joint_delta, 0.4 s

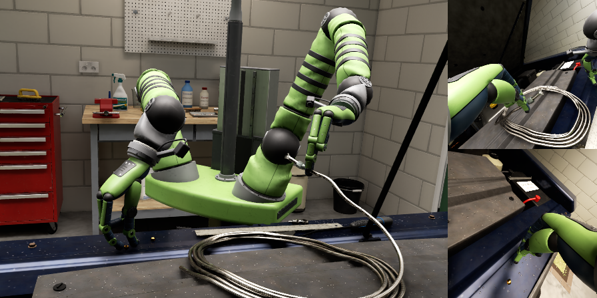R joints -39 71 1 39 -48 66 73, 745 207 17, -2 6 -100, 94 -34 -4, 1, tips 17 28 146, 15 56 144, 6 32 79. L joints 15 -11 -16 124 -86 -22 60, 545 482 166, 54 -8 -84, -84 -9 -54, 0, tips 14 -33 146, 14 -50 144, 7 -37 66. Torso joints 439. Camera 1301 707 368, -86 -47 -22, -49 87 5

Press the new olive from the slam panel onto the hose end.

R500502499501500498502503t497497500i499500500m500502502 L500500500500498501502501t503465494i506529484m500500500
